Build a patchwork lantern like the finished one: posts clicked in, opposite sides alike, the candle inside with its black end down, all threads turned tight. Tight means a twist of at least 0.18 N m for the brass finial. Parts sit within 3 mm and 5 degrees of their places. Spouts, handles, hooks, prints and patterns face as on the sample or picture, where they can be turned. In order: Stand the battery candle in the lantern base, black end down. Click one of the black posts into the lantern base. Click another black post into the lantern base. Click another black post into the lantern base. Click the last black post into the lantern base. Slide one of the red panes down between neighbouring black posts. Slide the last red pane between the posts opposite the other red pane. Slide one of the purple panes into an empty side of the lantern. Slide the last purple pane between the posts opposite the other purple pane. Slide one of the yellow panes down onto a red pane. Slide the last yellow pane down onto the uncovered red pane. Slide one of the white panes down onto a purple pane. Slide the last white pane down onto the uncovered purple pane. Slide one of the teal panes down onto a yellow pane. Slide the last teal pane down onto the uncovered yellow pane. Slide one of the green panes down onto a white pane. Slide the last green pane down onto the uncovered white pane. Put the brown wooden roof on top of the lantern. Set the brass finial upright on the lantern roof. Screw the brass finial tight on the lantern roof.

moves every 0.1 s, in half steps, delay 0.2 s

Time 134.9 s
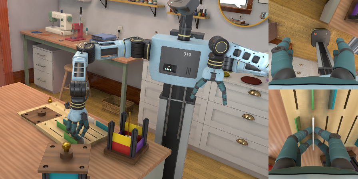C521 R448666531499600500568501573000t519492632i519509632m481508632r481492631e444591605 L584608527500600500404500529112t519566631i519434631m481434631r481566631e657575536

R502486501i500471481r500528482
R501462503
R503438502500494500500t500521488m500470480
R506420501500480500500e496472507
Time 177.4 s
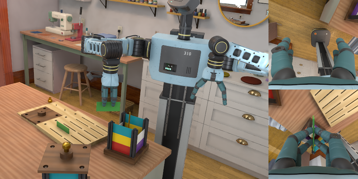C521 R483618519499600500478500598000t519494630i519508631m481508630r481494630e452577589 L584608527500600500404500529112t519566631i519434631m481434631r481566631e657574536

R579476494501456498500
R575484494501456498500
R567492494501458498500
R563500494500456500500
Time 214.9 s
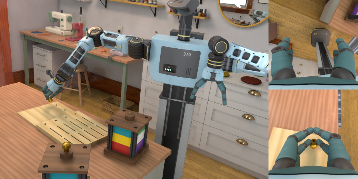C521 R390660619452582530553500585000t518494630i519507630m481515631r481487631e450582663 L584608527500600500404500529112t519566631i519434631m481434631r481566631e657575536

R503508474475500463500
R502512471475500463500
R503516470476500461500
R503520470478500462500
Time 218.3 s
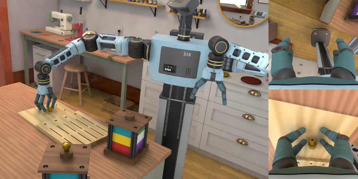C521 R391671605506600496553500585036t518473631i519526631m481527631r481473631e444586651 L584608527500600500404500529112t519566631i519434631m481434631r481566631e657575536

R505496498508500511500
R509492496516500525500
R512488495521500532500
R512486495522500535500
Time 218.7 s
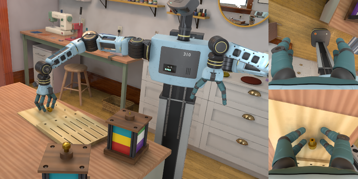C521 R392671605500600501553500585037t518473631i519527631m481527631r481473631e445586652 L584608527500600500404500529112t519566631i519434631m481434631r481566631e657575536

R510488494522500535500
R511490492522500535500
R511492492522500535500
R511492492522500535500
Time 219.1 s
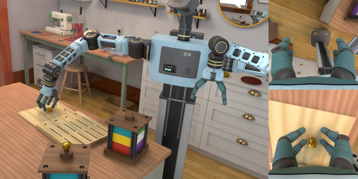C521 R393669604478596514553500585037t518473631i519527631m481527631r481473631e445584654 L584608527500600500404500529112t519566631i519434631m481434631r481566631e657575536

R512492495522500538500
R512494495523500536500
R513496493522500535500
R513498493522500535500
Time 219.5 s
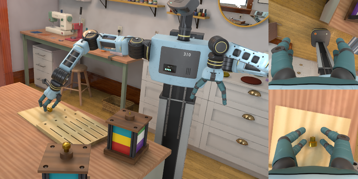C521 R394668603457586527553500585037t518473631i519527631m481527631r481473631e444585651 L584608527500600500404500529112t519566631i519434631m481434631r481566631e657575536

R513498493522500535500
R513500493523500536500
R513500493523500536500
R513500493523500536500
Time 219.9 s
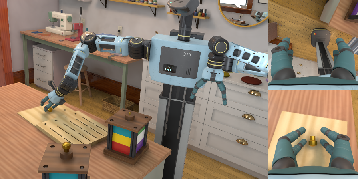C521 R396667602440570538553500585037t518473631i519527631m481527631r481473631e442588645 L584608527500600500404500529112t519566631i519434631m481434631r481566631e657575536

R513500493522500535500e491526442
R512500495520500534500e495522444
R507500495514500524500
R505500498
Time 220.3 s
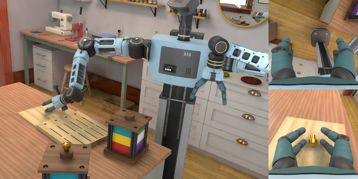C521 R397667601428552546553500585037t518473631i519527631m481527631r481473631e441591638 L584608527500600500404500529112t519566631i519434631m481434631r481566631e657575536

hold
hold
hold
R501500503
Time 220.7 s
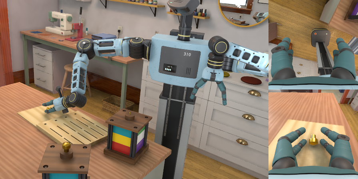C521 R397667601424544548553500585037t518473631i519527631m481527631r481473631e441593633 L584608527500600500404500529112t519566631i519434631m481434631r481566631e657575536

R501502503500498500500t500506500i500493500m500495500r500505500
Rt500512500i500487500m500488500r500511500
Rt500512500r500511500
Rt500506499i500494499m500490500r500510500
Ri500498499m500499500r500501500
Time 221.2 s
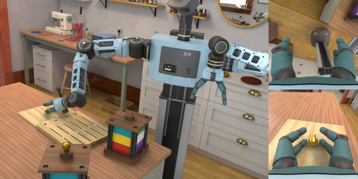C521 R397668601424544547553500585022t518481631i519519632m481521631r481479631e441593633 L584608527500600500404500529112t519566631i519434631m481434631r481566631e657575536

Rt500504498i500492497m500492497r500508497
Rt500510496i500483493m500482492r500518492
Rt500516493i500475487m500472486r500528487
Rt500514493i500479488m500472486r500528486
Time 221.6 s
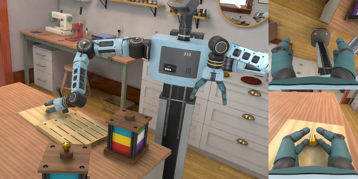C521 R397668601424544547553500585010t518486630i519513630m481519631r481481631e441593633 L584608527500600500404500529112t519566631i519434631m481434631r481566631e657575536

Rt500507497i500489494m500476489r500524489
Rt500499500i500499499m500486494r500514494
Rt500493502i500509503m500496498r500504498
Rt500493503i500510504m500497499r500503499
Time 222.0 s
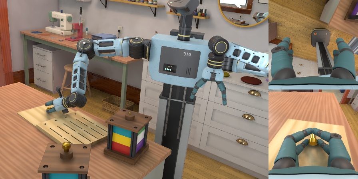C521 R397668601424544547553500585000t518492628i519504626m481518631r481481631e441593633 L584608527500600500404500529112t519566631i519434631m481434631r481566631e657575536

Ri500508503
Rt500504499i500495498m500486495r500514495
Rt500513494i500482490m500476489r500525489
Rt500515492i500478487m500472486r500528486
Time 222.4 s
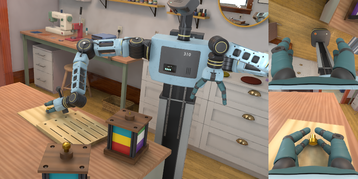C521 R397668601424544547553500585009t518486630i519511629m481519631r481480631e441593633 L584608527500600500404500529112t519566631i519434631m481434631r481566631e657575536

R502498501t500511495i500484491r500527487
Rt500503499i500495498m500481492r500519493
Rt500496502i500505502m500491497r500509497
Rt500492503i500510504m500497499r500503499
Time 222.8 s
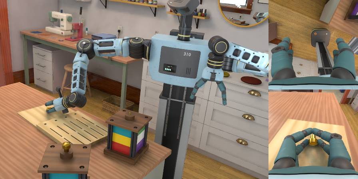C521 R397668601424544547553500585000t518492627i519503626m481518630r481482630e441593633 L584608527500600500404500529112t519566631i519434631m481434631r481566631e657575536

hold
Rt500498500i500503501m500492497r500508497
Rt500509496i500488494m500481492r500519492
Rt500516493i500478488m500472487r500528487
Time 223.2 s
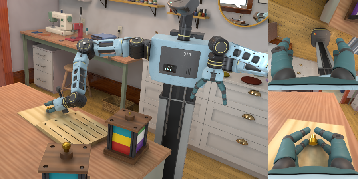C521 R397668601424544547553500585010t518485630i519512629m481519631r481480631e441593633 L584608527500600500404500529112t519566631i519434631m481434631r481566631e657575536

Rt500513494
Rt500506497i500490495m500476489r500524490
Rt500499500i500500501m500486495r500514495
Rt500492503i500510504m500496499r500504499
Rt500492503i500511504m500497500r500503500
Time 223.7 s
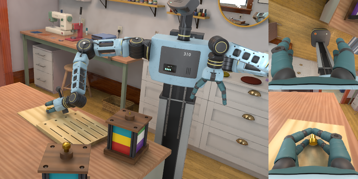C521 R397668601424544547553500585000t518492627i519503625m481518630r481481630e441593633 L584608527500600500404500529112t519566631i519434631m481434631r481566631e657575536

Ri500509503
Rt500504498i500495497m500486495r500514495
Rt500513494i500482491m500476489r500525489
Rt500516493i500478488m500472486r500528486
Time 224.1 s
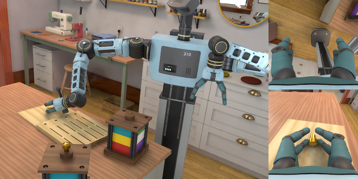C521 R397668601424544547553500585011t518485630i519512629m481518631r481480631e441593633 L584608527500600500404500529112t519566631i519434631m481434631r481566631e657575536

Rt500511495i500484491
Rt500506498i500491496m500476490r500524490
Rt500499501i500500501m500486495r500514495
Rt500492503i500510504m500496499r500504499
Rt500492503i500511504m500497499r500503499
Rt500494502i500509503
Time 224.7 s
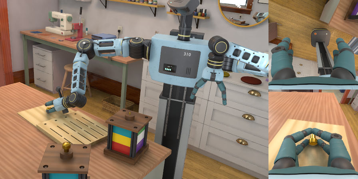C521 R397668601424544547553500585000t518491628i519504626m481518631r481481630e441593633 L584608527500600500404500529112t519566631i519434631m481434631r481566631e657575536

Rt500504498i500495498m500486495r500514495
Rt500513494i500482491m500476489r500525490
Rt500516493i500478488m500472486r500528487
Rt500511495i500484491
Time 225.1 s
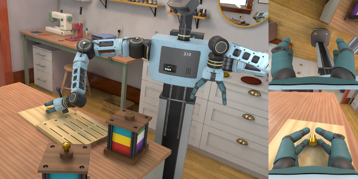C521 R397668601424544547553500585007t518487629i519510628m481518631r481481630e441593633 L584608527500600500404500529112t519566631i519434631m481434631r481566631e657575536

Rt500505498i500491495m500476489r500523489
Rt500499501i500500501m500486495r500514495
Rt500492503i500510504m500496499r500504499
Rt500492503i500511504m500497499r500503499
Ri500509503m500496499
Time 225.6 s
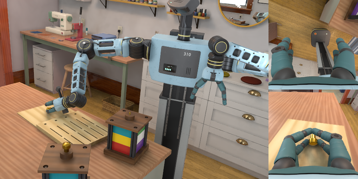C521 R397668601424544547553500585000t518491627i519504626m481518631r481481630e441593633 L584608527500600500404500529112t519566631i519434631m481434631r481566631e657575536

Rt500504499i500495498m500486495r500514495
Rt500513494i500482491m500475489r500524489
Rt500516493i500477488m500472486r500528487
Rt500511495i500483491
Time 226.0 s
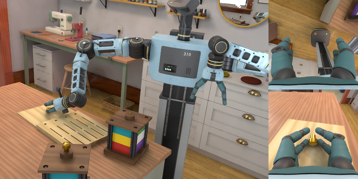C521 R397668601424544547553500585007t518487629i519510628m481518631r481481630e441593633 L584608527500600500404500529112t519566631i519434631m481434631r481566631e657575536

Rt500505498i500491495m500476489r500524490
Rt500499501i500501500m500486495r500514495
Rt500493503i500510504m500496499r500504499
Rt500492503i500511504m500497499r500503499
Rt500494502r500504499
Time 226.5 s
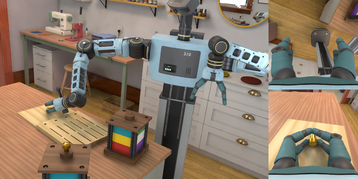C521 R397668601424544547553500585000t518491628i519504626m481518631r481481630e441593633 L584608527500600500404500529112t519566631i519434631m481434631r481566631e657575536

Rt500502499i500498499m500489496r500511496
Rt500511495i500484493m500479491r500522491
Rt500516493i500477488m500472486r500528487
Ri500482490
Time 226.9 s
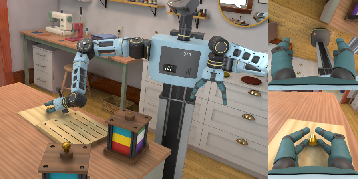C521 R397668601424544547553500585009t518486629i519511628m481518631r481481630e441593633 L584608527500600500404500529112t519566631i519434631m481434631r481566631e657575536

Rt500505498i500493496m500478490r500522491
Rt500498501i500502501m500488496r500512496
Rt500492503i500511504m500497499r500503499
hold
Rt500495502i500507503m500495499r500505499
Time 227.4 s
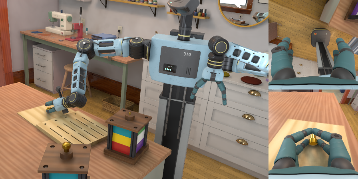C521 R397668601424544547553500585000t518492627i519504626m481518630r481481630e441593633 L584608527500600500404500529112t519566631i519434631m481434631r481566631e657575536

Rt500506498i500492497m500484494r500516494
Rt500514494i500480490m500474488r500526489
Rt500515493i500478488m500472486r500528487
Rt500510495i500485492m500473487
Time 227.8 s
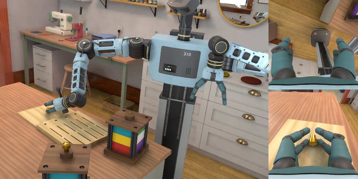C521 R397668601424544547553500585004t518488629i519509628m481518631r481481630e441593633 L584608527500600500404500529112t519566631i519434631m481434631r481566631e657575536

Rt500504498i500493496m500478490r500522491
Rt500498501i500502501m500488496r500512496
Rt500492503i500511504m500497499r500503499
hold
Rt500495502i500507503m500495499r500505499
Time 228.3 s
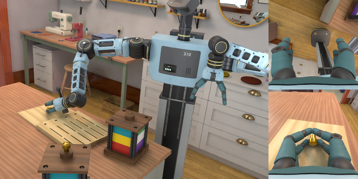C521 R397668601424544547553500585000t518490628i519505626m481518631r481481631e441593633 L584608527500600500404500529112t519566631i519434631m481434631r481566631e657575536

Rt500506497i500492496m500484494r500516494
Rt500514493i500480489m500474488r500526488
Rt500515493i500478489m500472487r500528487
Rt500510496i500486492
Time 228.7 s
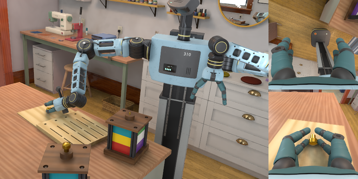C521 R397668601424544547553500585000t518491627i519505626m481518630r481481630e441593633 L584608527500600500404500529112t519566631i519434631m481434631r481566631e657575536

Rt500503500i500495498m500480492r500520492
Rt500497502i500504502m500490497r500510497
Rt500492503i500511504m500497499r500503499
Ri500510504
R502490501t500497501i500504502m500493498r500507498
R503474499499500497500t500508497i500489495m500481493r500518493
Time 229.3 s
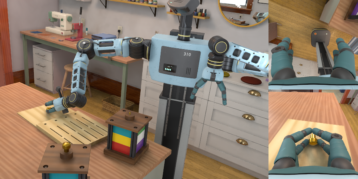C521 R397668601424544547553500585004t518487629i519508627m481519631r481481631e441593633 L584608527500600500404500529112t519566631i519434631m481434631r481566631e657575536

R513456493498498492500t500516493i500478488m500472486r500528487
R530444480495494484500
R553438463494492474500t500507497i500490495m500476489r500525489
R571438448492490466500t501500500i500499500m500485494r500516494
